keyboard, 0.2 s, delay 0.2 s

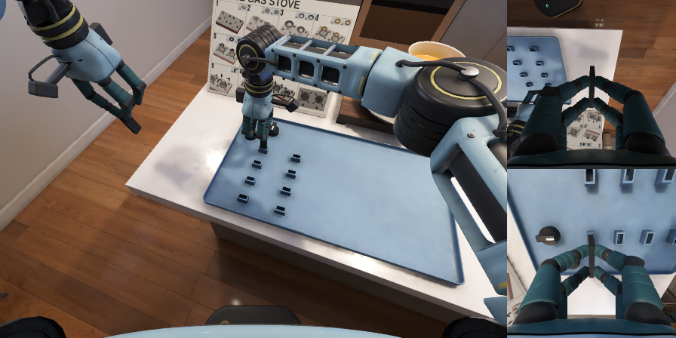R 12 449 428, 0 100 0, -33 0 -94, 1, tips 19 -8 129, 19 9 130, -19 8 131, -19 -9 130. L -235 287 343, 11 99 13, -94 6 34, 1, tips 19 9 129, 19 -8 130, -19 -9 130, -19 8 130. Base. Head 0 55. Camera 524, 0 82 57, 100 0 0

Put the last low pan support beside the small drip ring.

R> d19 r39 s7 e1 x1 L> x1
